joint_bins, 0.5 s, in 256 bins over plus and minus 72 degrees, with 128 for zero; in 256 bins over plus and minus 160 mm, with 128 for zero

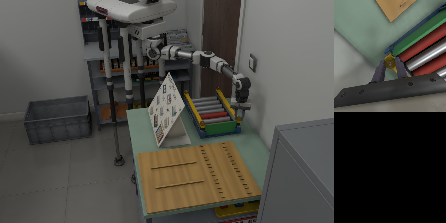R joints -30 89 90 50 -89 -89 35, 920 59 106, 0 -1 -100, -82 -57 0, 27. Torso joints 678. Base. Camera 1837 -1281 1169, -64 55 -54, 66 75 -2

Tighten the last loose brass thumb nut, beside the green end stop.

128 128 128 127 128 127 119 92 128 128 128 128
